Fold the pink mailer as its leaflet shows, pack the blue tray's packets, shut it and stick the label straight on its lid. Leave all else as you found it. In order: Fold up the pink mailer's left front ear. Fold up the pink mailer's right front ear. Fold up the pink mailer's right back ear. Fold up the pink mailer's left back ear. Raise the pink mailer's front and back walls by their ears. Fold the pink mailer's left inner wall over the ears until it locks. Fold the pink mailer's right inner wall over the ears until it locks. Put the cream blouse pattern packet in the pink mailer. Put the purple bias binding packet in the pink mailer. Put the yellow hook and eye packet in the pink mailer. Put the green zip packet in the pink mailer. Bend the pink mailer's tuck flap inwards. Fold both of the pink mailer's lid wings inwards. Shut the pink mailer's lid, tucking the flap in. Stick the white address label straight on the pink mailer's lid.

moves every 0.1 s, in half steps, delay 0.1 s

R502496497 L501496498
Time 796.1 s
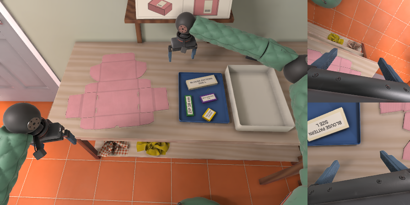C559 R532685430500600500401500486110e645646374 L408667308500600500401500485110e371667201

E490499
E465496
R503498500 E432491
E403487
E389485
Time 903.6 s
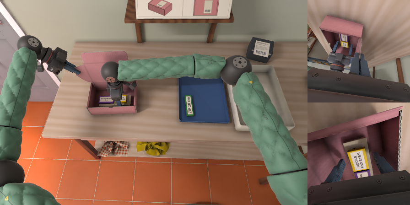C559 R453704380500600500501500400076e580642371 L409670398564576501497500600002e382647272

R502494498
R502490498
R503464496
R502424492
R510406490e495464493
R529416487500504500500e513464496
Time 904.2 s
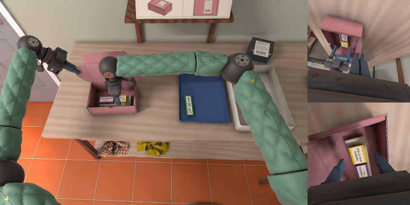C559 R453694379500600500501500400076e580638371 L409670398564576501497500600002e382647272

R555440489500510500500e540476504
R582466490500516502500e565492511
R600484489500518500500e583500512
R606492488498520500500e590502510
R602494488498522500500e584504507
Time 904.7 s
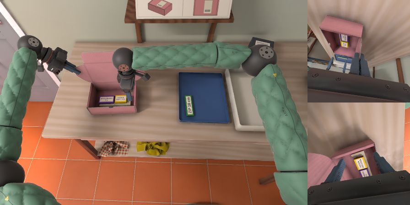C559 R473683376500600500489500401076e597630372 L409670398564577501497500600002e382647272

R598494491500524500500e581506504
R583496492500526500500e571502500
R569498493498532500500
R558498493498536500500
R554498494500538498500
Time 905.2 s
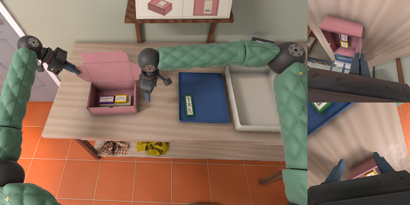C559 R497682374499600500460500408076e624628372 L409670398565576502497500600002e382647272

R552498496500538498500
R552500496500538500500
R552500496500538500500
R552498494498536500500e538500493
R552496496498536500500e538498491
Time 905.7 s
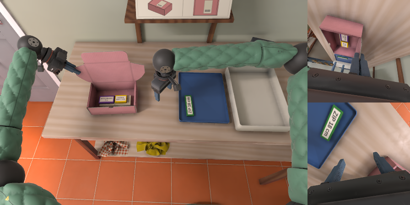C559 R509683373500600500433500426076e634628370 L409670398564576502497500600002e382647272

R552498496500538500500e540502492
R552500496500538500500e540504492
R550498496500536500500
R552498494500538500500
R552498494500538500500
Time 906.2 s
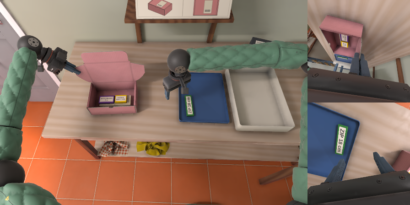C559 R523683372500600500411500455076e648626366 L409670398564576502497500600002e382647272

R552498496500536500500
R552498496500538500500
R550498496500538500500e538502485
R552498494500536500500e540500483
R540498496500528500500
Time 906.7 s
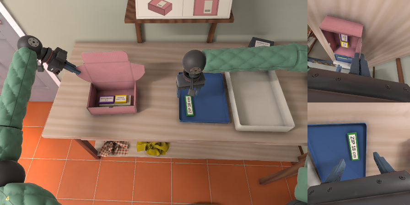C559 R536683371500600500401500489076e661626362 L409670398564576502497500600002e382647272

R521498498
hold
hold
R500498498500500500500
R500516498500500500479
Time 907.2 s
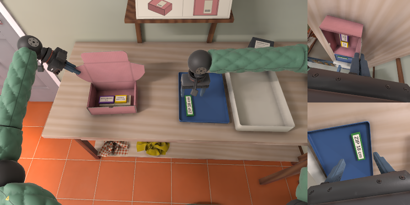C559 R540683371500600500400500498076e666626360 L409670398565576501497500600002e382647272

R500548498
R500570498
R502578498e491538513
R502568498e492532511
R502546498e488526510
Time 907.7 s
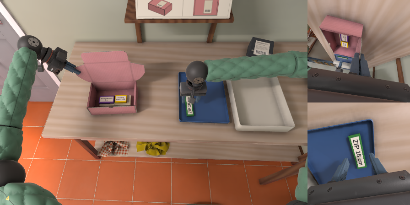C559 R540699371500600500400500498055e666632361 L409670398565576501497501600002e382647272

R500534498
R500530498
R502524498
hold
hold
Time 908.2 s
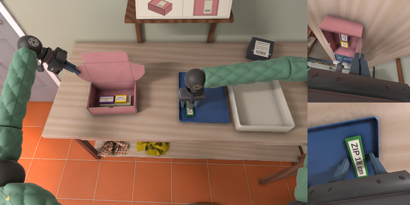C559 R540708371500600500400500498055e665637363 L409670398564576501497500600002e382647272

hold
R500498500500500500478
hold
R502498498
hold
hold
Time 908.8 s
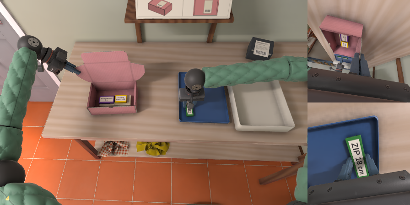C559 R540708371500600500400500498034e665637363 L409670398565576502497500600002e382647272

hold
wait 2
R500470498
R500440498
R494418499500498500500e490466498
R485408501500494500500e480460500
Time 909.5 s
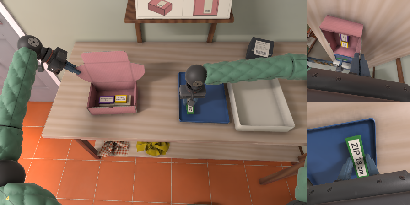C559 R540700371500600500400500498034e665635362 L409670398564576501497500600002e382647272

R469414500500488500500e464466507
R457434502500480500500e450478515
R453460503500472500500e447488518
R457484502500466500500
R459494502500464500500
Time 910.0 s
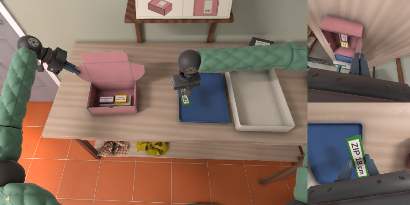C559 R530683372500600500402500479034e657625363 L409670398565576501497500600002e382647272

R459498502500464500500
R459498502500464500500
R457498502500464502500
R459496502500464502500e452508515
R459496502502464500500
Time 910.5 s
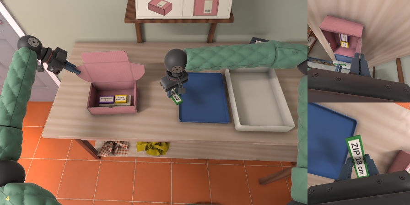C559 R517683373500600500415500447034e645626367 L409670398565576501497500600002e382647272

R459496500502464500500
R459498500500464500500
R459496502500464500500
R461496502500464502500
R458496504500464502500e451510509
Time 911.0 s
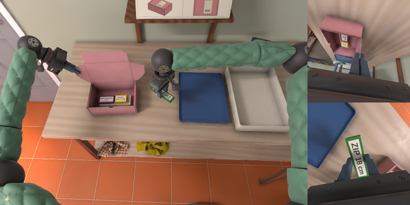C559 R505682374500600500439500421034e633627370 L409670398565576502497500600002e382647272

R459496502502466500500
R459496502502466500500
R459496502500464500500
R453498503500466500500
R442498503500468500500
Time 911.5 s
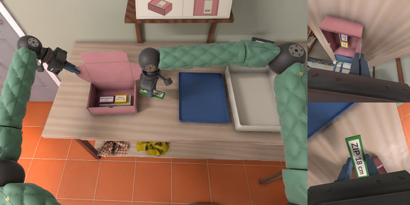C559 R493682375500600500468500405034e621628372 L409670398565576502497500600002e382647272

R428498504500474500500e418512504
R411498505502480502500e400510500
R404500503502484502500e397510496
R401502505500484500500e387516492
R401500507500484500500e386518488
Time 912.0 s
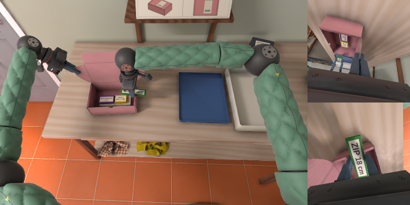C559 R470683376500600500489500401034e599630372 L408670398565576502497500600002e382647272

R405502506502486502500e391520484
R417514506502488502500e405524483
R433530509502490502500
R459558512502494500500
R486576511
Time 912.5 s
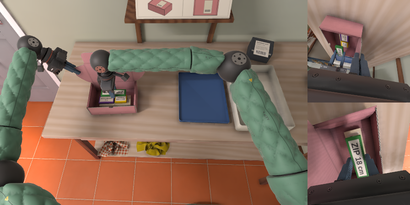C559 R447689379500600500502500400034e575633368 L409670398565576502497500600002e382647272

R501558506
R504526503500500502500e490522500
R502510498
R503508496
hold
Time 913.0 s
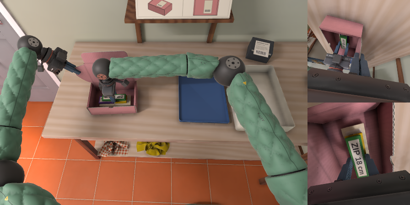C559 R445700380500600500502500400034e572640369 L409670398564576502497500600002e382647272

R502498500
hold
hold
R502498498500500500518
hold
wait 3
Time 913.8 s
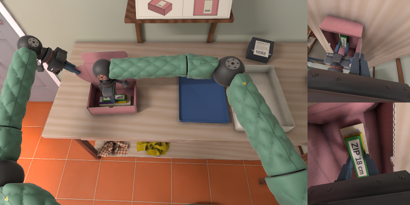C559 R445701380500600500502500400034e572640369 L409670398564577502497500600002e382647272

hold
hold
R502492498
R502482498
R503448496
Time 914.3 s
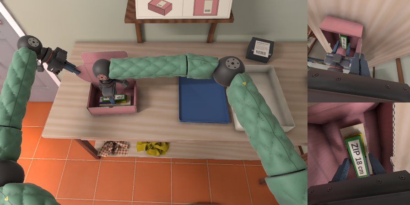C559 R445700380500600500502500400052e572640369 L409670398564577502497500600002e382647272

R501412494
R493398493e474460485
R482398496e462456478
R473402501
R465406503
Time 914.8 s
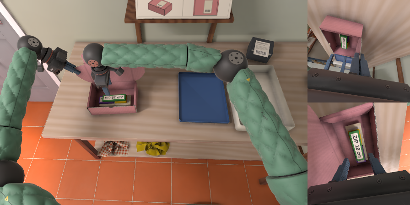C559 R443677379500600500502500400052e570629366 L409670398564577502497500600002e382647272

R462404505
R464404507e432466462
R465402509e431462456
R467402510e426468453
R467406510e421474448
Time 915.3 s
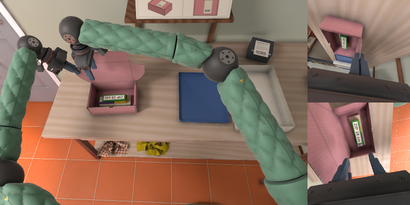C559 R432651382500600499502499400052e556617357 L409670398564576502497500600002e382647272

R466410518e414476440
R475446544
R487484567
R496524550
R502544511
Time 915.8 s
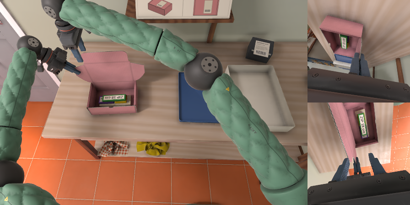C559 R424637392500600499502499400052e540612345 L408670398565576502497500600002e382647272

R505536473
R506520450e506514509
R505518446
R503526452
R503536462
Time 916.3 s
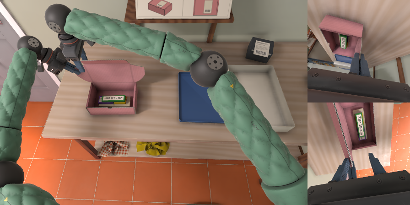C559 R425645384500600501502501400052e545614350 L409670398564577502498499600002e382647271

R504546470
R504546482
R504542493
R503532496e482528500
R502520498e482518496
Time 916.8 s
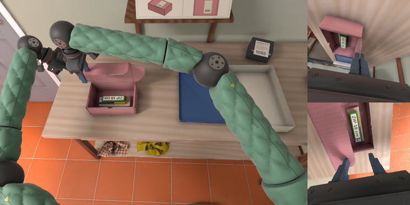C559 R425656379500600500502500400052e548620354 L409670398564577502498500600002e382647272

R503506496
R503492496500500502500
R504468501499500516500
R509444506497500528500
R538436516497500528500 L505498497504500501500
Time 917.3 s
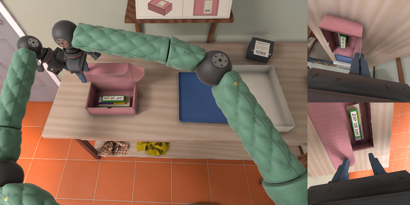C559 R425653380492600501502501400052e551619355 L409670398564576502497500600002e382647272

R564440519499500524500e577498534 L504498493508500502500
R582460520504500523500e600506540 L502498490510500500500
R590482518506498522500e610522542 L504498489510500500500
R594500519506498522500e612534541 L504500491510500500500
R594504519507498524500e617540536 L502500492510500500500
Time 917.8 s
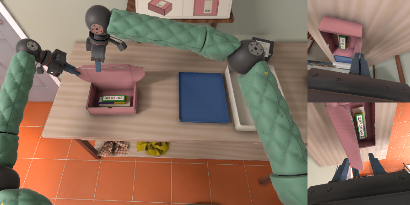C559 R444643385470595503503504400052e580618365 L409670397564576508497492600002e379648267

R596504519507498524500e621544528
R596504519506496522500e614548521 L503498496
R598504520508496522500e617552515
R592508518508498522500e615554508
R576528517506498522500e597560505
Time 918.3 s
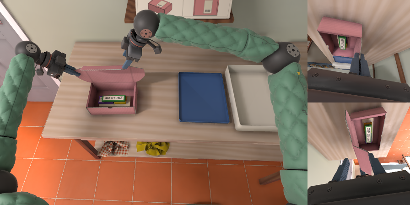C559 R472646391448585510503514401052e622630372 L409670396564576510497489599002e378649264

R552550516504498521500
R527572516504498519500
R517584516503498515500
R512574513
R509554508500500502500e510540502 L502498500502500502500
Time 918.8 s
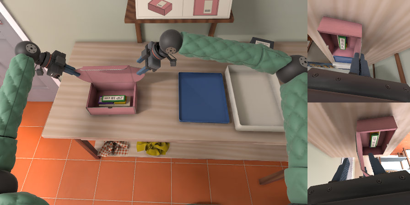C559 R480663395436576512502517402052e637645373 L409670396565576510497489599002e378649264

R505536505e500524502
R505522503e500522502
R504508501e498514502
hold
hold
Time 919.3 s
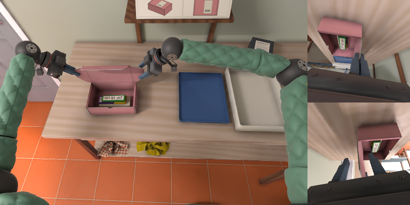C559 R481671396436576512502517402052e640650372 L409670396564576510498489599002e378649265

hold
R500498498498504502460
R500498498496506501460
R500498498498504500460
R501496496500504500500 L502498498502498500500
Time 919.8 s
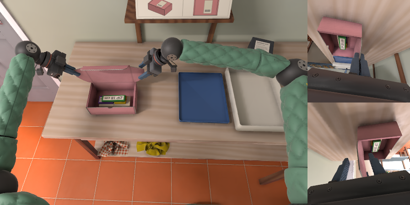C559 R480671396436576512500515401041e639650373 L409670396564576510498489599002e378649265

R502496492499516504469 L501500496504488499500
R502498488499530506500 L499500496507476497500e485510471
R501498484501538506500 L500502490505468495500
R501498486501540504500 L501500486503462495500
R498498487501538506500 L503500486501460496500
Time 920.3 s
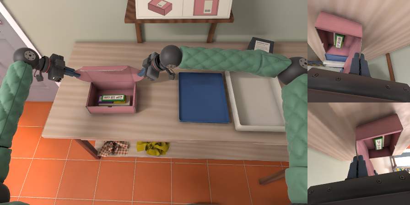C559 R480671394437573527477515404002e640647372 L409671395563573525479485597002e374650257

R500500488499538506500 L505500487499460496500e483504460
R498498487499540506500 L507500487499462496500e486496458
R496498487499538504500 L507500487501462496500
R494498487499538504500e454496507 L507500487501460496500
R494498489499538504500e452492507 L509500487499462496500
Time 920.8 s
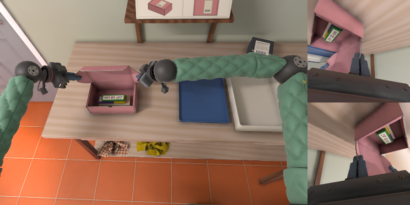C559 R478671391447570548443513419002e634646373 L410671391554570547445488582002e368650242

R494500489499538506500e448494506 L510500490499462496500
R494500491499538506500 L510500490499462496500
R494498491499538504500 L512500490499462496500
R492498490499538506500 L512500490501462496500
R491498492499538506500 L512500492501462496500
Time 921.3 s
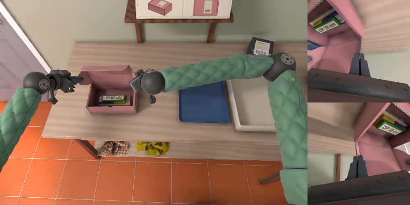C559 R476672388463567564418509444002e622643374 L412672389538568563419492558002e365647231

R489498492499538506500e434496501 L514500493499462496500
R489498494499538506500 L514500493499462496500
R491498494499538506500 L513500494499462496500e503486507
R491498496499536506500 L515500497499464496500e505484515
R490498498499536506500 L515500497499462496500e506486520
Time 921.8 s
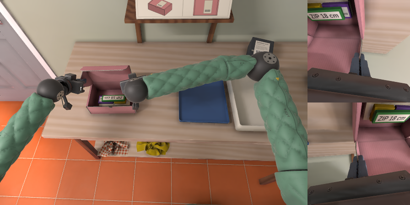C559 R473672387485566574403504478002e605641374 L416672387517566573403497525002e365643228

R489498496499536506500e434498493 L515500497499462496500
R489498494501534504500e439468488 L513502496503466495500
R492502488513524505500e452444484 L510508490515476497500
R498510479528510502500e463442482 L506516481529488498500
R501514476535502501500e466460485 L503520476533496498500
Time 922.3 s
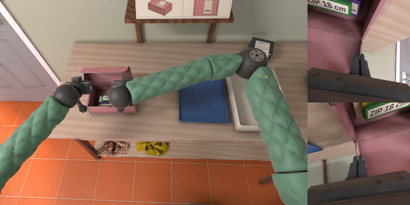C559 R470673385504559580400499506002e591633372 L418673386498559580400501496002e365641228

R501518476535500501500e462464484 L500522478535498501500
R502518480533500500500e453456478 L502524482533500500500
R504520480535500499500e446450473 L504526482533500500500
R503518484533500500500e444460473 L503524484529500500500
R502514488526502501500e451480480 L503522486522500500500
